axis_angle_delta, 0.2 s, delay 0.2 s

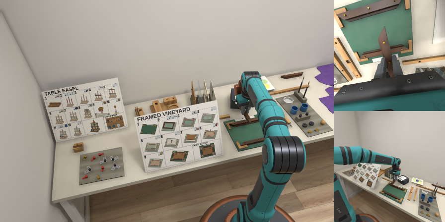R 525 -116 892, 0 -1 -100, -3 100 -1, 17. Base. Camera -475 451 2008, 70 -10 -70, -20 -98 -6

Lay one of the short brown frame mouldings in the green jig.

position: -6.8 6.6 -5.2; rotation: 0.83 0.12 -0.54 0.6; gripper: 0.0
base: 0.0 0.0 0.0
